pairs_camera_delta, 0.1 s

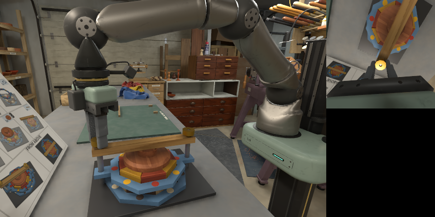R -144 69 379, -1 96 26, 72 19 -67, 29. Base. Camera 293, 1 -96 -27

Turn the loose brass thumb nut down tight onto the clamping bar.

position x=-1 y=+0 z=+0 rotation rx=+0.0 ry=-0.5 rz=-0.1 grip=+11 | base forward=+0 left=+0 turn_left=+0.0
